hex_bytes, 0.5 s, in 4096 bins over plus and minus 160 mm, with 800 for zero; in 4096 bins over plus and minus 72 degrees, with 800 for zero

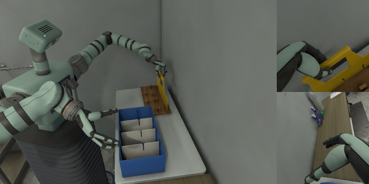R -91 348 401, 93 28 23, 7 49 -87, 81, tips 13 -10 103, 18 89 104, 3 90 105. L 119 535 1100, 2 98 -21, -100 0 -10, 12, tips 13 -24 105, 18 -49 106, 4 -49 105. Base. Camera 715, -4 51 86, 100 7 0

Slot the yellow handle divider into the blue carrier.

8008008008008008000008008008008008008008008008008428026C3800800800FFF80F7697C97F48657E17FF8387EA800800800
